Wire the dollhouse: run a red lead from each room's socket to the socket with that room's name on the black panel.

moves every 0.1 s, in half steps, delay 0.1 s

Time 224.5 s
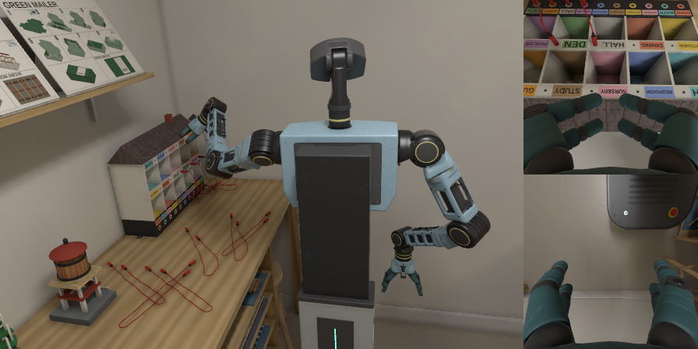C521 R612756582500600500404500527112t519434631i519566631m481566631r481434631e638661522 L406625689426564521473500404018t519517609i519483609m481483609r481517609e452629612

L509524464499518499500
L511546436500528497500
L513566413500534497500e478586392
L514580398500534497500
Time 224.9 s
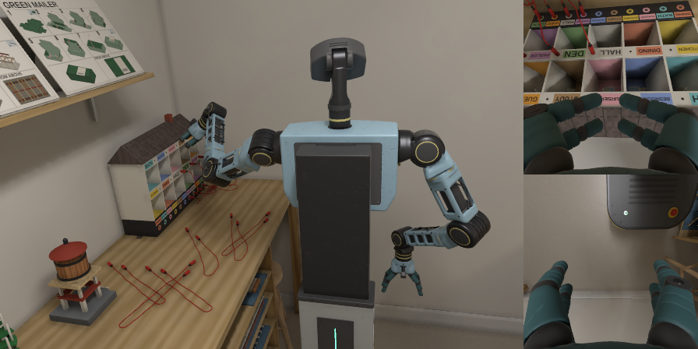C521 R612756582500600500404500527112t519434631i519566631m481566631r481434631e638661522 L407630683430565529463501407018t519517609i519483609m481483609r481517609e449634605

L515586393497532497500
L515590393496528499500
L514592395496526499500
L515596396497526497500
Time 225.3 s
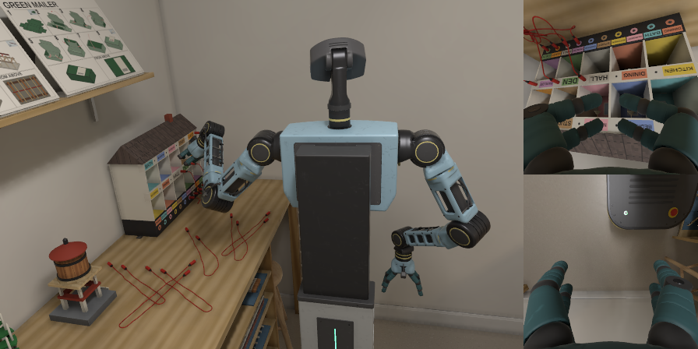C521 R612756582500600500404500527112t519434631i519566631m481566631r481434631e638661522 L410644667437566541446501416018t519517609i519483609m481483609r481517609e449649584

L514596398499526499500
L514598401499524499500
L514600403497524500500
L514602406496524499500
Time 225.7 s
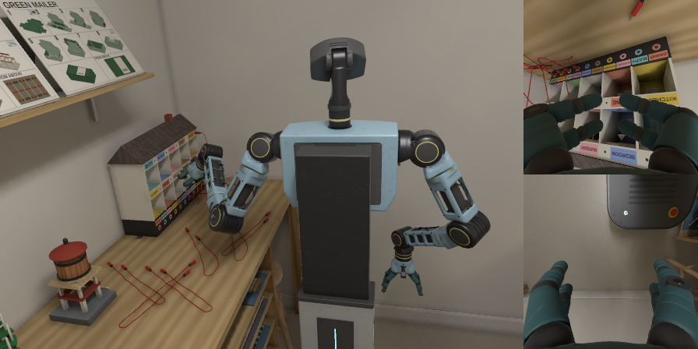C521 R612756582500600500404500527112t519434631i519566631m481566631r481434631e638661522 L412660651445567550434501425018t519517609i519483609m481483609r481517609e457659561

L514604409497524497500
L513606413497526497500
L513606419499526499500
L512602429499526499500
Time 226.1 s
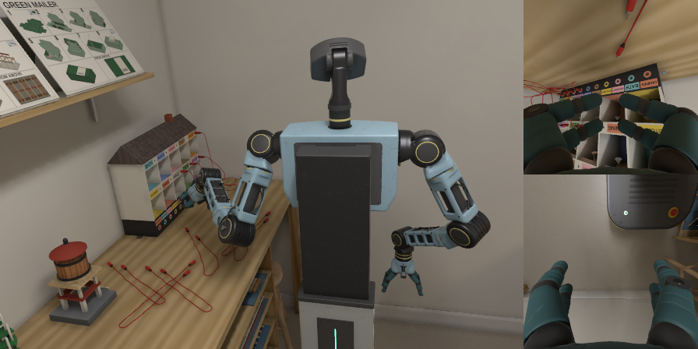C521 R612756582500600500404500527112t519434631i519566631m481566631r481434631e638661522 L415678636453568556423500436018t519517609i519483609m481483609r481517609e467658539

L511592442499522499500e526472434
L507572457499518499500e513478457
L505552474499514499500e506484473
L502530486
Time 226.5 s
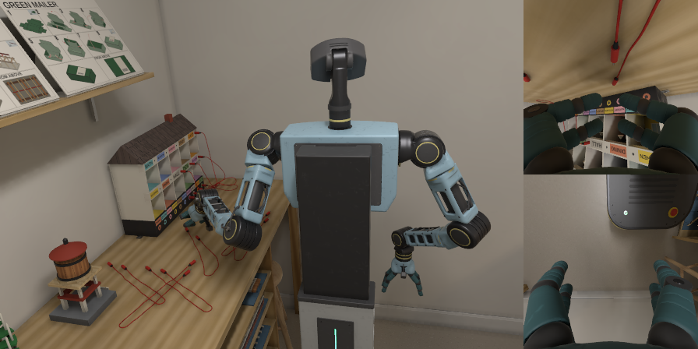C521 R612756582500600500404500527112t519434631i519566631m481566631r481434631e638662522 L417692627461569561416500446018t519517609i519483609m481483609r481517609e473654526

hold
hold
L501500499
hold
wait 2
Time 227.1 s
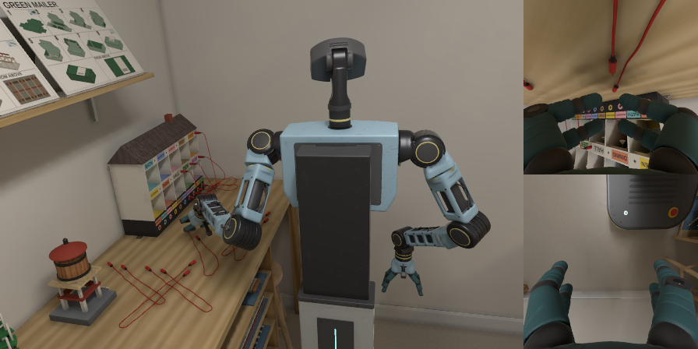C521 R612756582500600500404500527112t519434631i519566631m481566631r481434631e638661522 L417695626463569562415500448018t519517609i519483609m481483609r481517609e473652525

hold
L500500503
hold
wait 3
L501528496
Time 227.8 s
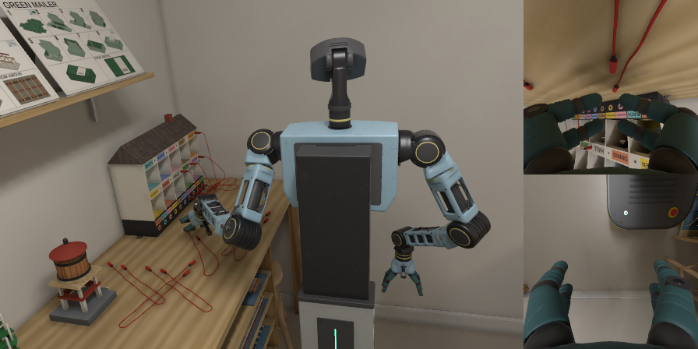C521 R612756582500600500404500527112t519434631i519566631m481566631r481434631e638661522 L417695627463569562414500448018t519517609i519483609m481483609r481517609e473652525

L500554492
L500568492
L500560492
L500542494
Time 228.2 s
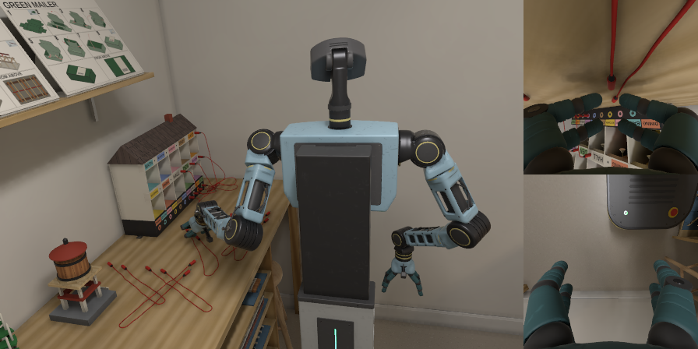C521 R612756582500600500404500527112t519434631i519566631m481566631r481434631e638661522 L417703626463569562414500448018t519517609i519483609m481483609r481517609e473653525

L501528496
L501514499
L501506499499500501500
hold
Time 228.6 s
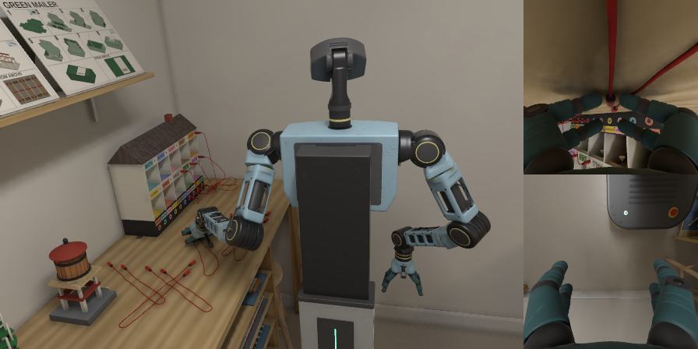C521 R612756582500600500404500527112t519434631i519566631m481566631r481434631e638661522 L417708625463569562414500448018t519517609i519483609m481483609r481517609e474654526

Lt500495500i500505500m500505500r500495500
hold
hold
Lt500495500i500504500m500505500r500495500
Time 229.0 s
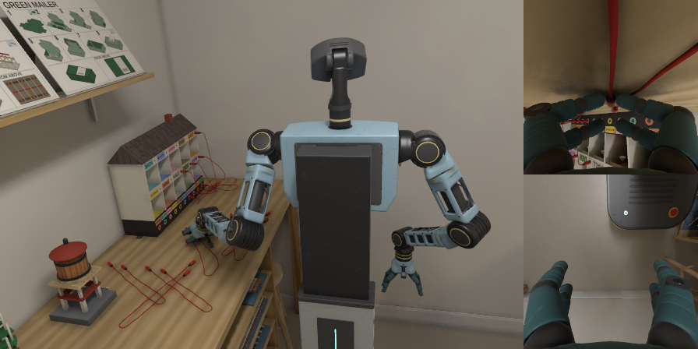C521 R612756582500600500404500527112t519434631i519566631m481566631r481434631e638661522 L417708625462569561414500448010t519513609i519486609m481486609r481513609e474654526

Lt500495500i500504500m500505500r500495500
Li500504500
Lt500496500i500504500m500505500r500495500
Lt500501500i500499500m500505500r500495500
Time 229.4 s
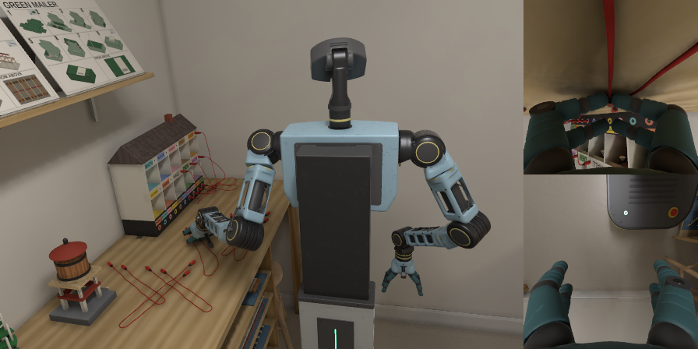C521 R612756582500600500404500527112t519434631i519566631m481566631r481434631e638661522 L417708625462569561414499448002t519508609i519490609m481491609r481508609e474654526

Lt500499499i500501499m500501499r500499499
Lt500497498i500505497m500503497r500497497
Lt500495497i500508495m500506494r500494494
Lt500494496i500509494m500508493r500493493
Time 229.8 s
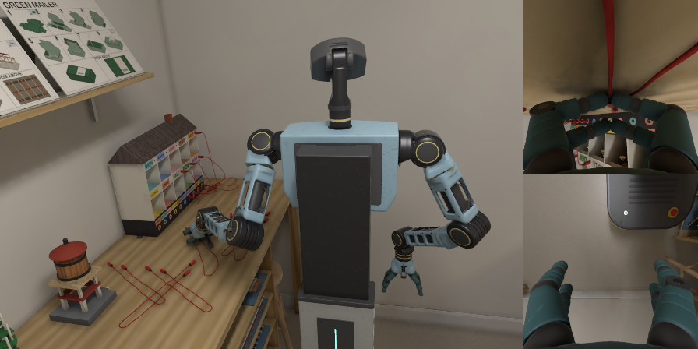C521 R612756582500600500404500527112t519434631i519566631m481566631r481434631e638661522 L417708625462569561414499448002t519508609i519490608m481493608r481506608e474654526

Li500510494r500493495
L500492500m500507495
L500484500
L500470500i500508495m500505497r500495497
L500458500t500496498i500505497m500502499r500498499
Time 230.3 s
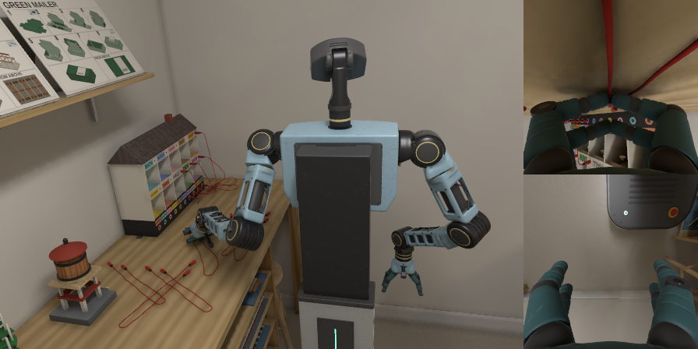C521 R612756582500600500404500527112t519434631i519566631m481566631r481434631e638661522 L417707625462570561414499448002t519508609i519490609m481494607r481505607e474654526

L500452500t500497498
L500452500m500502499r500498499
L500466500
hold
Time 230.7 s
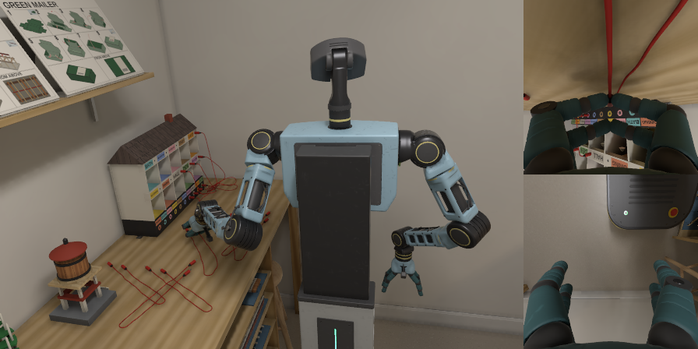C521 R612756582500600500404500527112t519434631i519566631m481566631r481434631e638661522 L417700625462570561415499448002t519508609i519490609m481494608r481506608e473652524

hold
hold
hold
L498490511500492500500t500495497i500507495m500505496r500495496e513520518
L494482527500482500500t500493495i500510492m500508494r500492494
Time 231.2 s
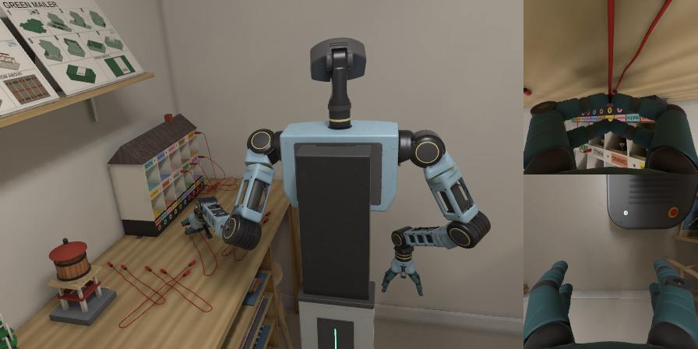C521 R612756582500600500404500527112t519434631i519566631m481566631r481434631e638661522 L417698625462569561414499448002t519508609i519490609m481494608r481506608e473652524

L487468554500470500500i500511492
L483460580500460500500m500508494r500492494
L479454601500456500500t500492494i500512490m500509493r500491493
L476454615501452501500t500491493i500514488m500511491r500489491
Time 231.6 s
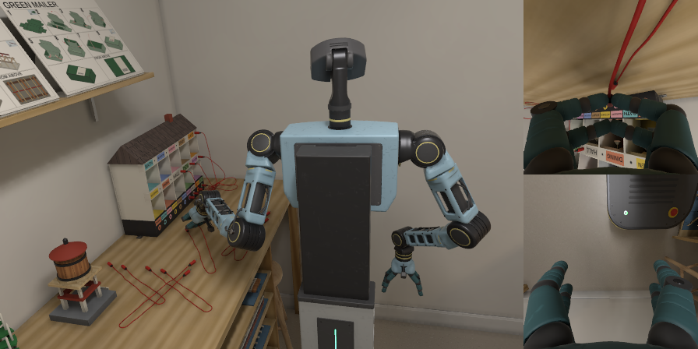C521 R612756582500600500404500527112t519434631i519566631m481566631r481434631e638661522 L415694632455570556422500437002t519508609i519490609m481494607r481505607e475659534

L475456622501452501500t500489491i500516486m500513489r500488489
L474462627501452501500t500488490i500518484m500514487r500486487
L471472627500452500500t500487489i500519482m500516485r500485485
L468482621500454500500t500486487i500521479m500517483r500483483
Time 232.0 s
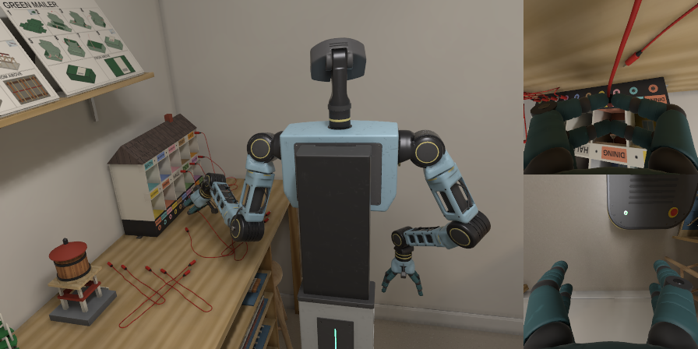C521 R612756582500600500404500527112t519434631i519566631m481566631r481434631e638661522 L410687651442569542442500419002t519508609i519490609m481495607r481505607e474666561

L466494603500458500500
L468504580501462501500
L473510555501472501500
L481510535501480501500
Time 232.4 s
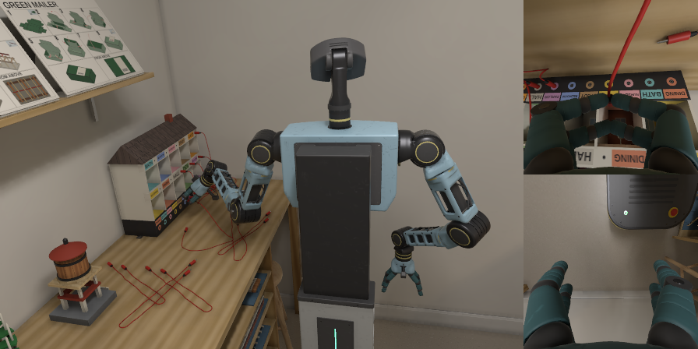C521 R612756582500600500404500527112t519434631i519566631m481566631r481434631e638661522 L405686669433570526464500407002t519508609i519490609m481495607r481505607e472662586

L489508517
L496504504500494500500
Lt500488490i500518483m500514487r500486487
Lt500491493i500515487m500510491r500490491
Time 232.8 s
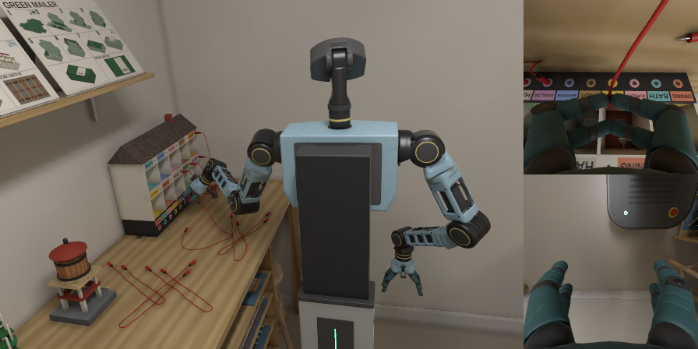C521 R612756582500600500404500527112t519434631i519566631m481566631r481434631e638661522 L402688674431569520473500404002t519508609i519490609m481495607r481505607e471659594

Lt500493495i500511491m500507494r500493494
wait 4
L501498496
hold
hold
hold
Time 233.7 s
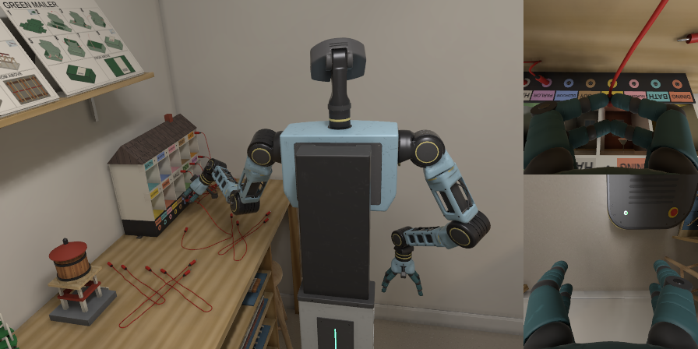C521 R612756582500600500404500527112t519434631i519566631m481566631r481434631e638661522 L402688674431569519473500404002t519508609i519490609m481495607r481505607e471659594

L493520499
L484542499
L475558501499502499500
L468560502500502497500i500513490m500509493r500491493
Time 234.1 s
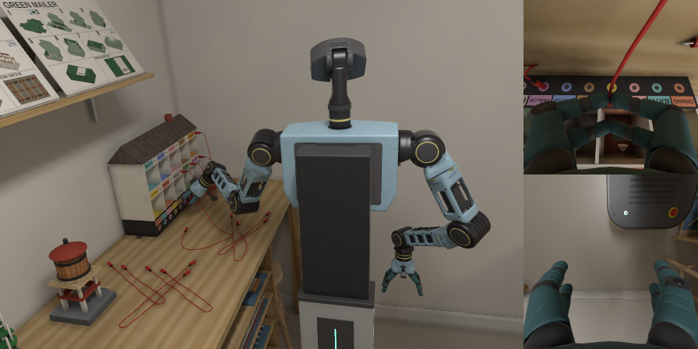C521 R612756582500600500404500527112t519434631i519566631m481566631r481434631e638661522 L400692674431569519473500404002t519508609i519490609m481495607r481505607e471659594

L465550502t500491493i500514487m500511491r500489491
L466538504t500490492i500516486m500512489r500488490
L472522504t500488490i500518483m500514487r500486487
L480512503t500487489i500519481m500516485r500485485
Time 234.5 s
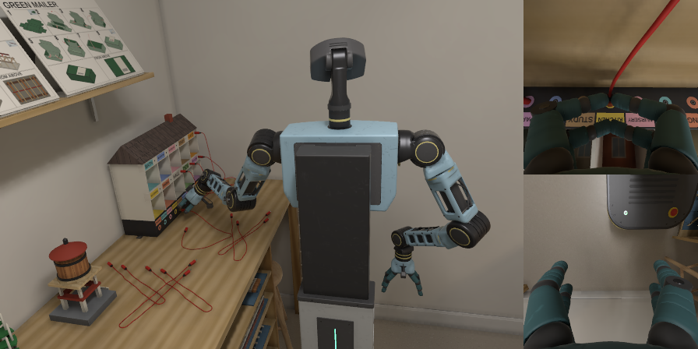C521 R612756582500600500404500527112t519434631i519566631m481566631r481434631e638661522 L394701675431570520472500404002t519508609i519490609m481495607r481505607e468657596

L487504502t500486487i500521478m500517483r500483483
L490500502t500488490i500518483m500514487r500486487
L489498500t500491493i500515487m500510491r500490491
L487498502t500493496i500511491m500507495r500493495
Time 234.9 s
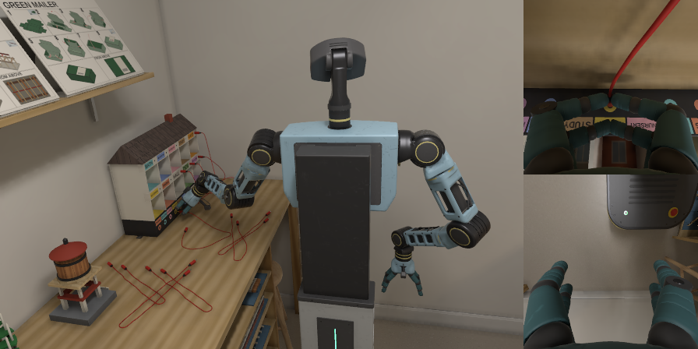C521 R612756582500600500404500527112t519434631i519566631m481566631r481434631e638661522 L392702675432570520472500404002t519508609i519490609m481495607r481505607e467655598

L486498500
L487498502t500493495
L487498502
L487498502t500492494i500513490m500509493r500491493
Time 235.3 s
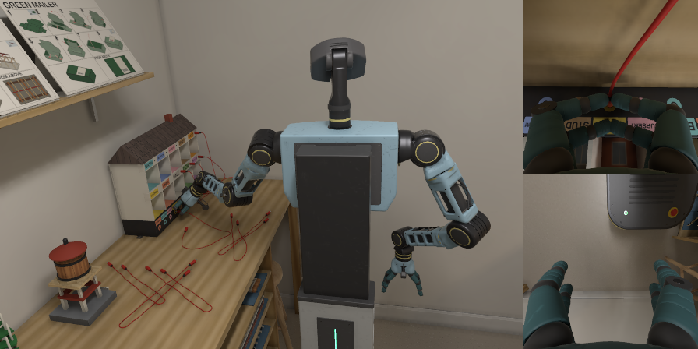C521 R612756582500600500404500527112t519434631i519566631m481566631r481434631e638661522 L390702676432570520472500404002t519508609i519490609m481494608r481505607e465653599

L489498500t500491493i500515488m500511491r500489491
Lt500490492i500516485m500513489r500488489
L494498500t500488490i500518483m500514486r500486487
Lt500487489i500520481m500516485r500485485
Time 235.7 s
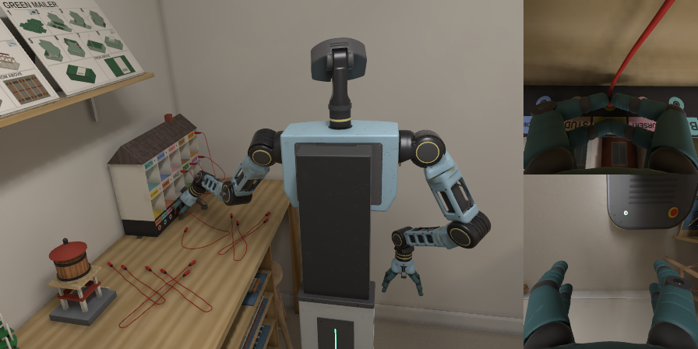C521 R612756582500600500404500527112t519434631i519566631m481566631r481434631e638661522 L389702676432570520472500404002t519508609i519490609m481495608r481505607e465652600

Lt500486487i500521478m500517482r500483483
Lt500486488m500517483
L496498499502500504500t500485485i500523474m500519479r500481480
L496496499505500515500t500484484i500523475r500481479
L496496499508500524500
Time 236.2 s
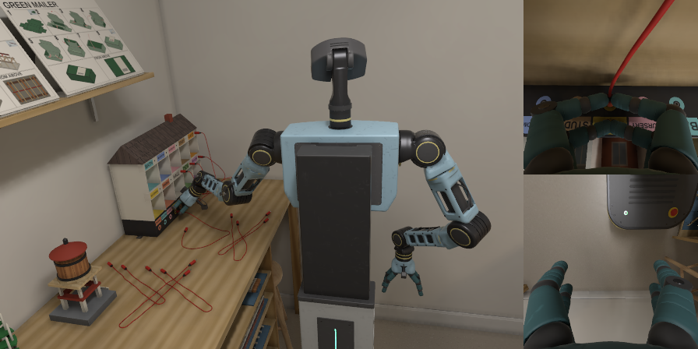C521 R612756582500600500404500527112t519434631i519566631m481566631r481434631e638661522 L389702676432570520472500404001t519508609i519490609m481495607r481504607e465652600

L494494500509500531500
L492494500508500527500
L489498500
L483500500503500508500
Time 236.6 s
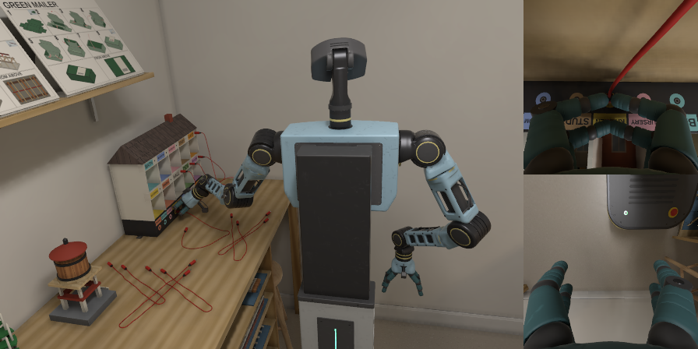C521 R612756582500600500404500527112t519434631i519566631m481566631r481434631e638661522 L388701676422559522472500404001t519508609i519490609m481495607r481504607e466654597

L482502502
L482502502
L479504502
L477504503
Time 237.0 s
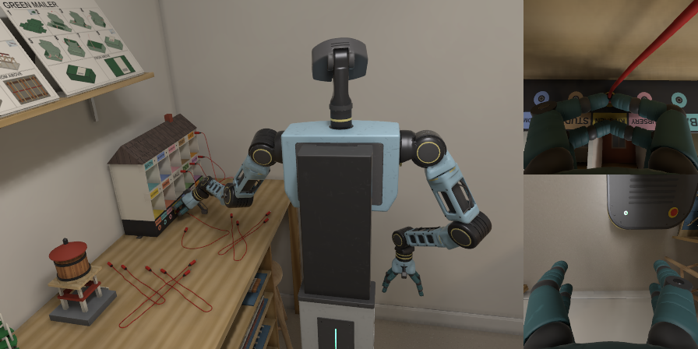C521 R613756582500600500404500527112t519434631i519566631m481566631r481434631e638661522 L388701676421556523472500404002t519508608i519490609m481495607r481504607e465654598

L479502502
L479500502
hold
hold
hold
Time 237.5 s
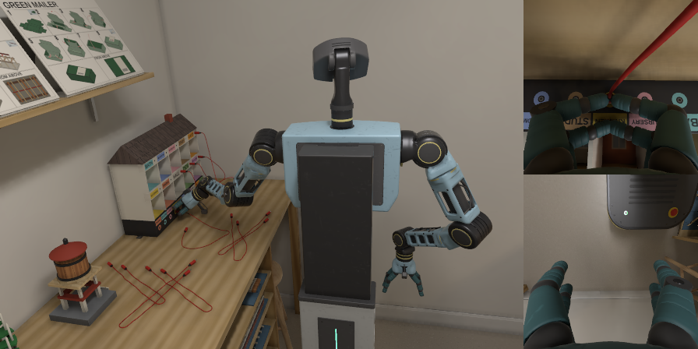C521 R613756582500600500404500527112t519434631i519566631m481566631r481434631e638662522 L387701677421557523472500404002t519508608i519490608m481495607r481504607e465654598

L492498500
L503496497t500484486i500523476
L506496497t500489490i500518483m500513486r500487486
Lt500500497i500505494m500500496r500500497
Lt500508501i500494500m500489502r500511502
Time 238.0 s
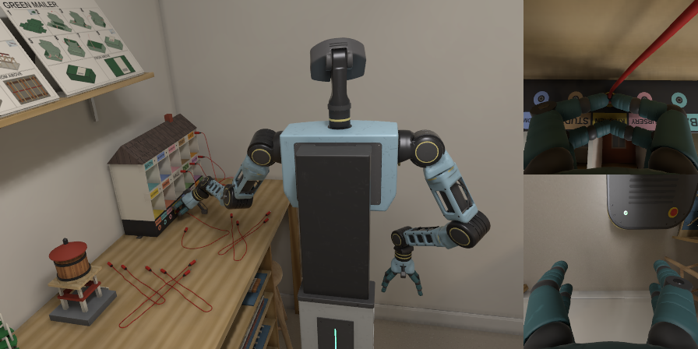C521 R612756582500600500404500527112t519434631i519566631m481566631r481434631e638661522 L388701676421556523472500404002t519508608i519490609m481495607r481504607e466655597

Lt500510501i500492500m500488502r500512502
Lt500510502i500491502m500490503r500511503
Lt500504501i500495502
Li500499501
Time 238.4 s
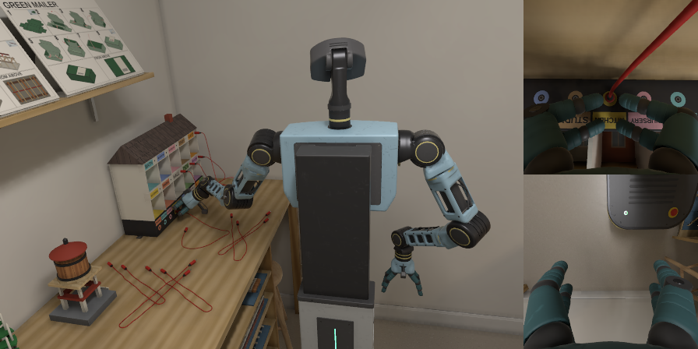C521 R612756582500600500404500527112t519434631i519566631m481566631r481434631e638661522 L388701676420556523472500404018t519518609i519483609m481484609r481515608e466655597

L503496497t500499500
L511490494500500497500
L522484491497500494500
L539476488497500492500
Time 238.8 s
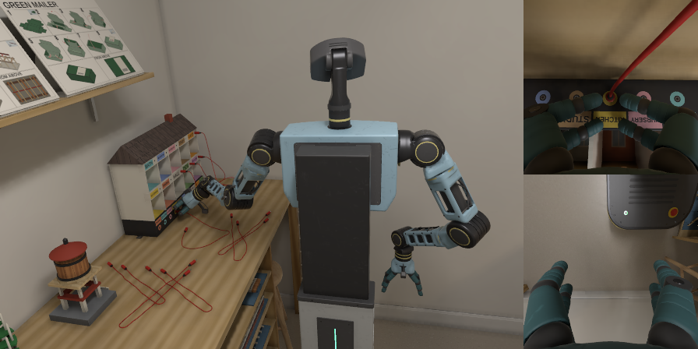C521 R612756582500600500404500527112t519434631i519566631m481566631r481434631e638661522 L389700676421557523472500404018t519517609i519483609m481483609r481517609e466655596

L550470484497500489500e529524478
L559468481497500489500
L557460480497502489500
L545432479497514492500
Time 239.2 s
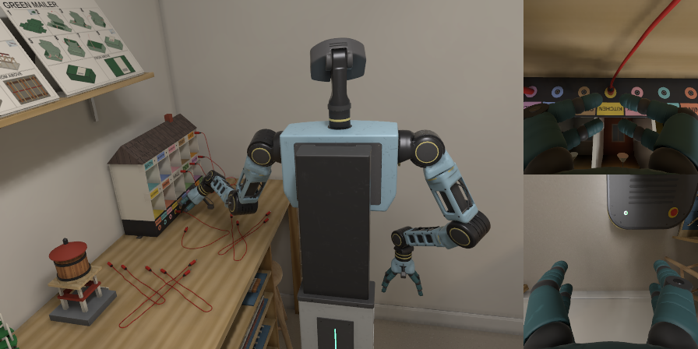C521 R612756582500600500404500527112t519434631i519566631m481566631r481434631e638662522 L397696674425562522472500404018t519517609i519483609m481483609r481517609e470659593

L529400475498528493500
L515380473498540496500
L509376467499546499500
L505386466499548499500
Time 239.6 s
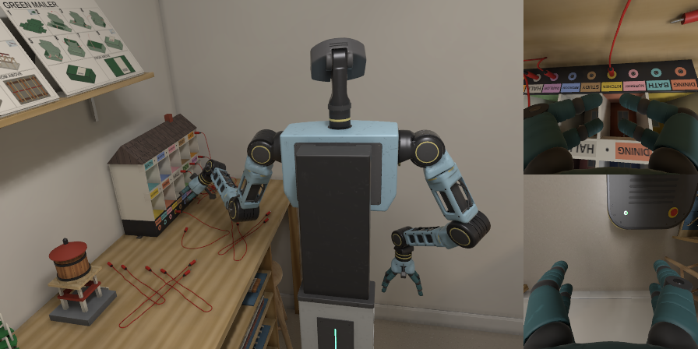C521 R612756582500600500404500527112t519434631i519566631m481566631r481434631e638661522 L402681670431565532458500409018t519517609i519483609m481483609r481517609e471662585

L502398463499550499500
L500416462499550499500
L499432458499550499500
L497450456499550499500
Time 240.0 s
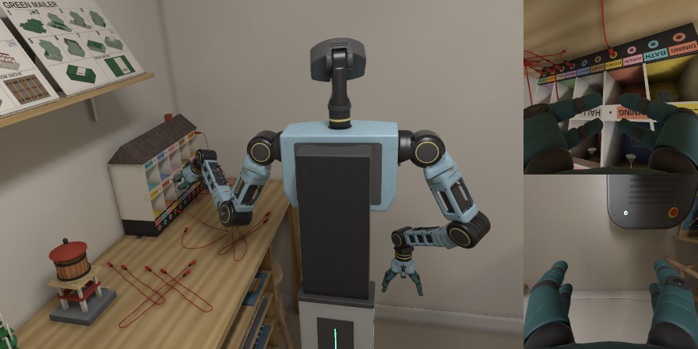C521 R612756582500600500404500527112t519434631i519566631m481566631r481434631e638662522 L403665665444566550434500425018t519517609i519483609m481483609r481517609e464662576

L494466453499550499500
L494484453497550500500
L493502452497550500500e486492448
L494522453499550499500
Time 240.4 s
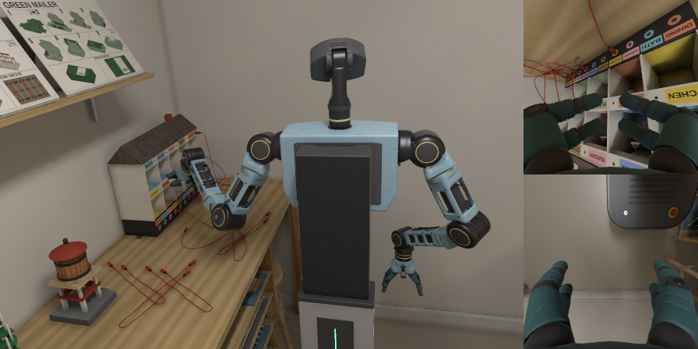C521 R612756582500600500404500527112t519434631i519566631m481566631r481434631e638662522 L402660658460567563415500447018t519517609i519483609m481483609r481517609e459660567

L493540455499548499500
L494560456499548499500
L495578459497548500500
L497600462497550500500
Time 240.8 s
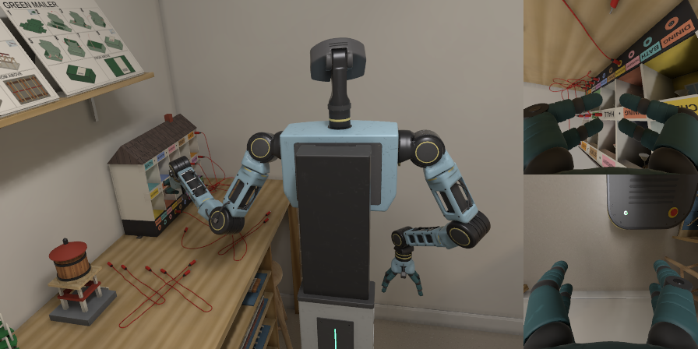C521 R612756582500600500404500527112t519434631i519566631m481566631r481434631e638661522 L402667651480568570404500472018t519517609i519483609m481483609r481517609e458659559

L498612465497548500500e499498480
L501614470499542499500
L502602477500534500500
L504580484499526501500
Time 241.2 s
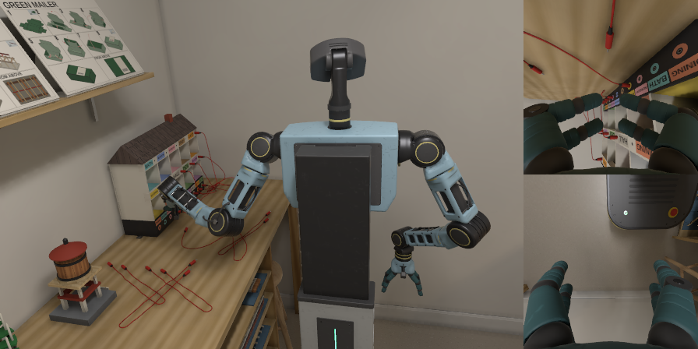C521 R612756582500600500404500527112t519434631i519566631m481566631r481434631e638662522 L402686646499569572400500499018t519517609i519483609m481483609r481517609e458658554

L502558489499518501500
L501532493
L501514496
hold
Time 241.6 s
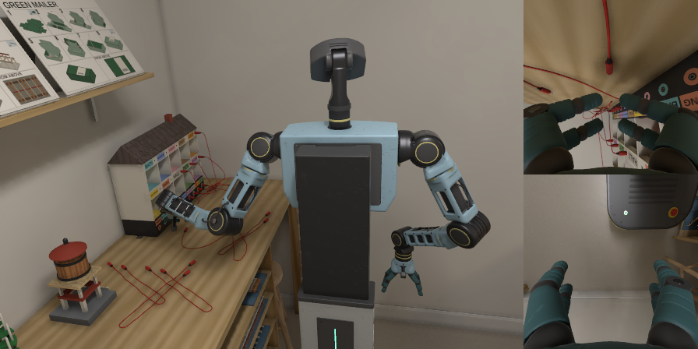C521 R612756582500600500404500527112t519434631i519566631m481566631r481434631e638662522 L402695644506569572400500509018t519517609i519483609m481483609r481517609e457658555

hold
hold
L503526500
L504554504
L504566504
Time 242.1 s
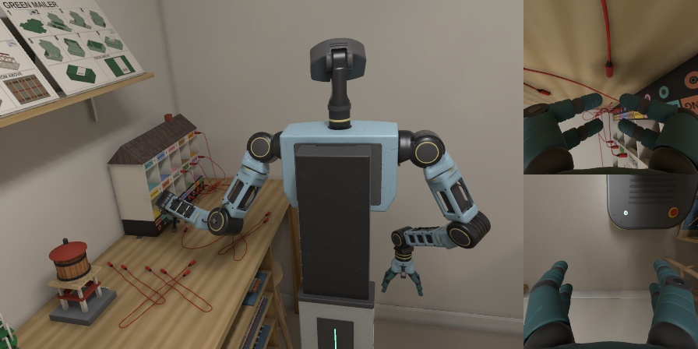C521 R612756582500600500404500527112t519434631i519566631m481566631r481434631e638662522 L402697644506569572400500509018t519517609i519483609m481483609r481517609e457658555

L504558504
L503542500
L501528499
L501514499
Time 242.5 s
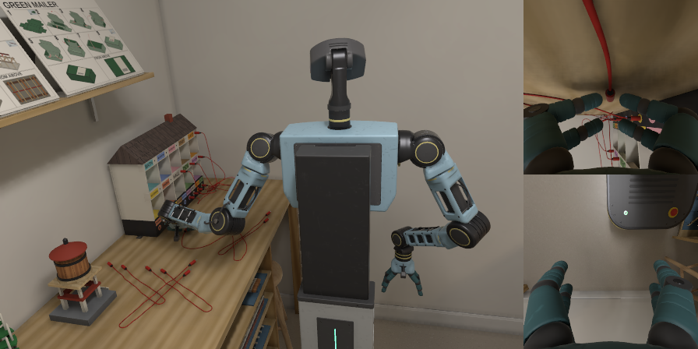C521 R612756582500600500404500527112t519434631i519566631m481566631r481434631e638662522 L403707645506569572400500509018t519517609i519483609m481483609r481517609e458659558

hold
hold
Lt500495500i500505500m500505500r500495500
hold
